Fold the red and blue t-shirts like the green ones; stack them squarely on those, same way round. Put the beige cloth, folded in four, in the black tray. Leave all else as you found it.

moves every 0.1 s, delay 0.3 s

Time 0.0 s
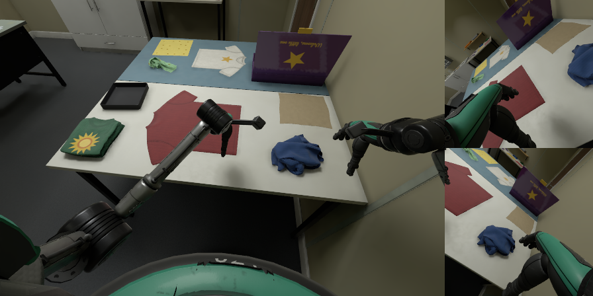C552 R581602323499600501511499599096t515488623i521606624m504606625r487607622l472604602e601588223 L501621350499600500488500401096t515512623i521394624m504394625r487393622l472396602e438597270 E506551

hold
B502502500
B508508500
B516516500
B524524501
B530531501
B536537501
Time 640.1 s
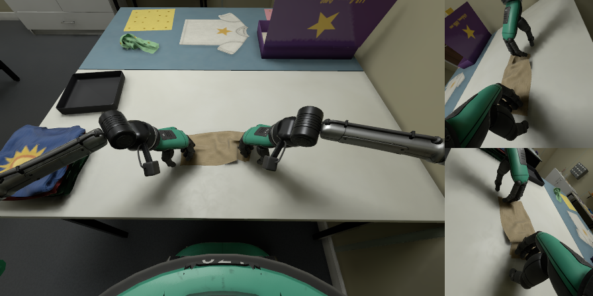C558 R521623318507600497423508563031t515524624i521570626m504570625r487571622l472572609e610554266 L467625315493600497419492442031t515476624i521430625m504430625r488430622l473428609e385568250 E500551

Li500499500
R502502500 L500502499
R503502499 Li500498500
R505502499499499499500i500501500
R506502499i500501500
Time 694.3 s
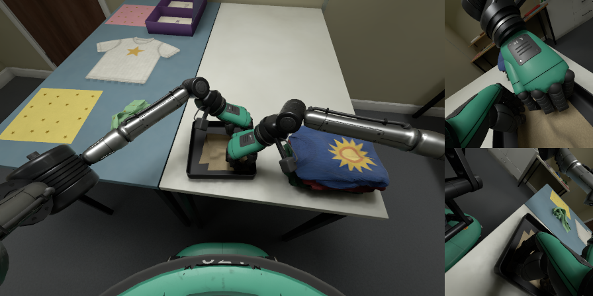C558 R512624311508600502400508500002t515538624i521555625m504554625r487556622l472558610e604557273 L512624334510599493400510500002t515462624i521445625m504444626r487443621l472442609e426577281 E500551

Rm500503502 Li500501500
Lt500501500
Rm500504502
R501502500i500504501 L500501500
R501498500i500504502m500504502 L500497500
R500494500m500504502 L500493500
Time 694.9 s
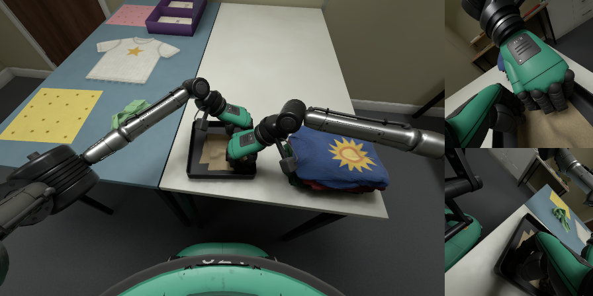C558 R512624311508600503400508500002t515538624i521555625m504555625r487556622l472558610e604557273 L512624334509599493400509500003t515462624i521444626m504444626r487443621l472442609e426577281 E500551

R499490500 L500488501m500498500
R499487500i500499499m500500499e502492502 L499485501m500501499
R500486499i500497499m500498499 L499484501
R500485499 L499484501
R500484499 L499484501
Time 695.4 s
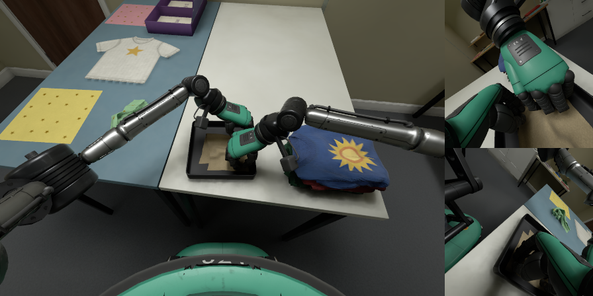C558 R512621311508600502400508500006t515538624i521559627m504558627r487556622l472558610e604556272 L512622334509599493400509500004t515462624i521444626m504442626r487443621l472442609e425576281 E500551

R500484499 L498484502m500501500
R501485498499500501500 L497484503
R503484497 L496484504
R505484496500500502500 L495484505
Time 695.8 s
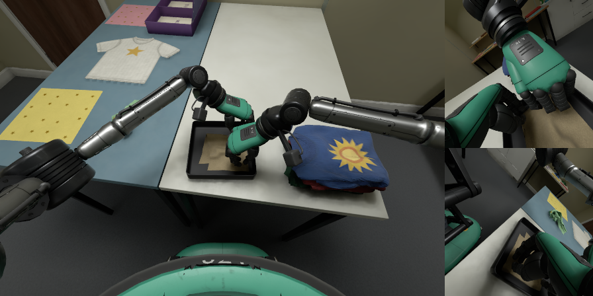C558 R512615311508600502400508500004t515538624i521556626m504557626r487556622l472558610e605553273 L512615334509599493400509500004t515462624i521444626m504443625r487443621l472442609e424574282 E500551

R506485494 L494484507500500499500
R506486492500500502500 L492485509
R507487492 L491487510
R508488492500500501500 L491488510
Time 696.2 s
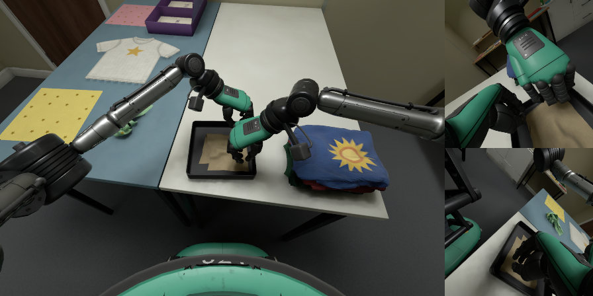C558 R513609310507600502400507500003t515538624i521556626m504557626r487556622l472558610e607551272 L510609336510599493400510500003t515462624i521444626m504444625r487443621l472442609e424572283 E500551

R508490492500500501500 L491489509
R508491491 L492490509
R507492492499500501500 L492492509
R507493493 L493493508500500499500
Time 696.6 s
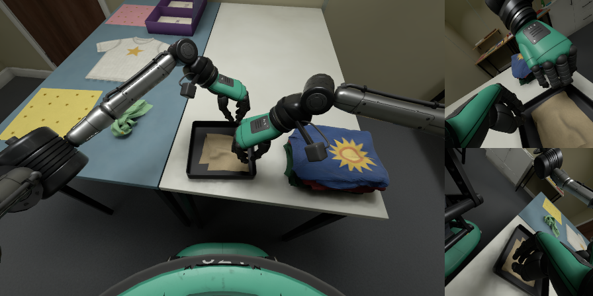C558 R516604307505600502400505500003t515538624i521556626m504557626r487556622l472558610e611548268 L507604340510599493401511500003t515462624i521444626m504444625r487443621l472442609e423570285 E500551

R505495495 L495495506
hold
hold
hold
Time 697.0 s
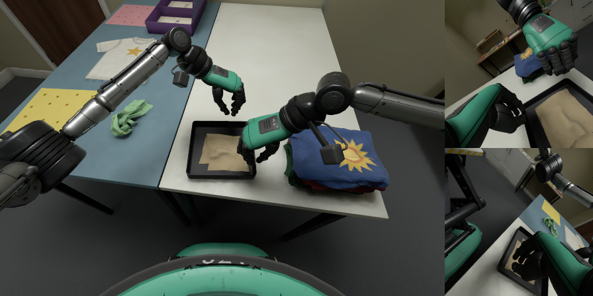C558 R519601303503600502400503500003t515538624i521556626m504557626r487556622l472558610e614546264 L504600343511599493401511500003t515462624i521444626m504444625r487443621l472442609e423568286 E500551

hold
Rt500495501i500507501m500497497r500499499
Rt499480503i498524503m501487485r501491491l502498498
Rt500464502i498539501m502484466r503480472l507484485
Rt500461499i496540497m503491457r502486457l508478466
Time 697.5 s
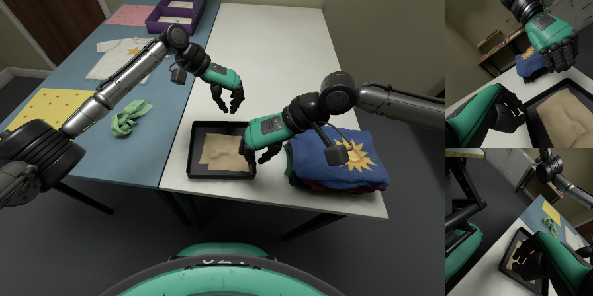C558 R519600303503600501400503500004t515538624i521556626m504556626r487556622l472558610e615546264 L503600344511599493401511500003t515462624i521444626m504444625r487443621l472442609e423568287 E500551

Rt500468496i495526495r501495460l504486457
Ri496512496m500502486r500502476l500499469
Rt500492498m500501496r500502489l499502487
Rm500501496r500501496
